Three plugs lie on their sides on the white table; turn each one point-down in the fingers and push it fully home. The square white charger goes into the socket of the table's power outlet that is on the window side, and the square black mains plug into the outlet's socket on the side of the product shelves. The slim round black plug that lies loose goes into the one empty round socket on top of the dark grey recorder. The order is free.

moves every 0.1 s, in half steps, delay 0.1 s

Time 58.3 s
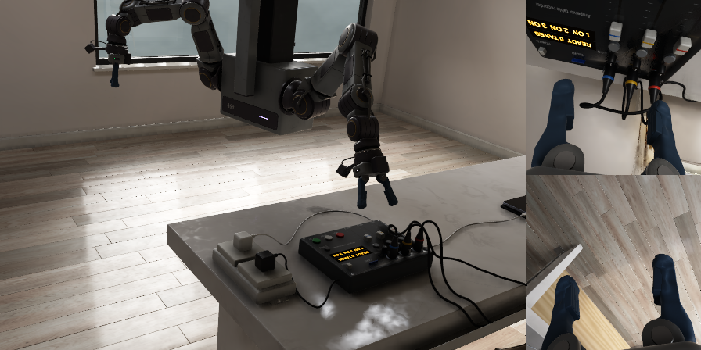C522 R388609694494599489472509596072e450544704 L577631539521581446591504541071e567551617

L491488520e519498519
Le509500506
L499500503
hold
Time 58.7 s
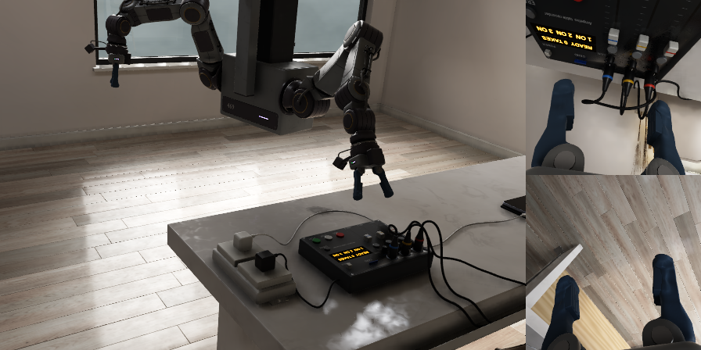C522 R388609694494599489472509596072e450544704 L575629543521581446591504541071e571550622

hold
hold
hold
hold
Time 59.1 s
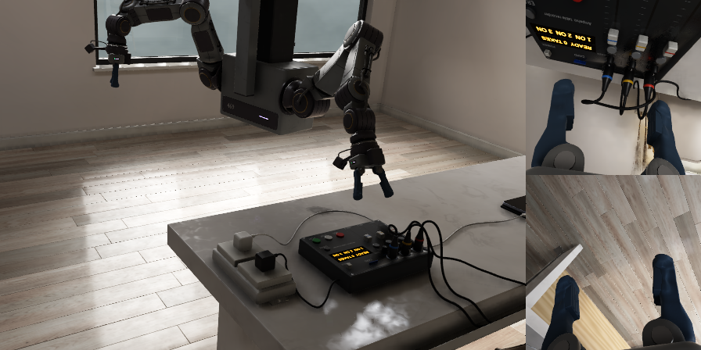C522 R388609694494599489472509596072e450544704 L575629543521582446591504541071e571550622

hold
hold
hold
hold
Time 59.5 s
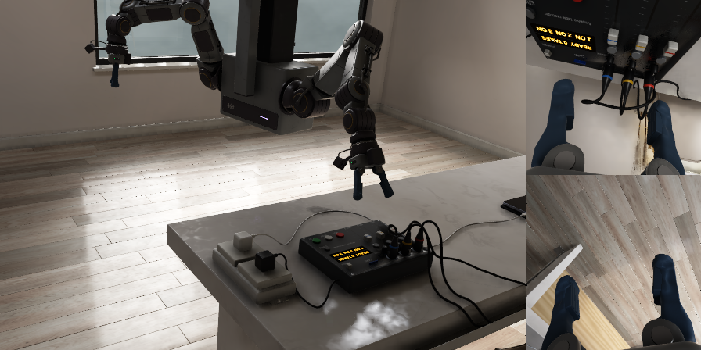C522 R388609694494599489472509596072e450544704 L575628543521582446591504541071e571550622

done
